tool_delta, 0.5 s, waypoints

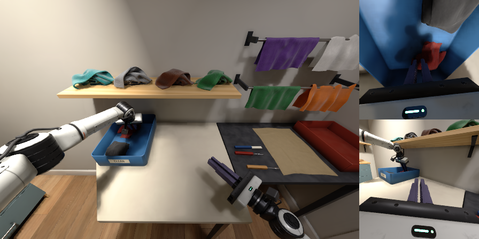R 136 444 287, -63 0 78, 77 7 63, 7. L -297 515 582, -19 85 50, -97 -9 -22, 14. Base. Head 0 38. Camera 576, 0 61 79, 100 0 0

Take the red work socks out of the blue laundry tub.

R500500500500500500501 L499523491507497500540
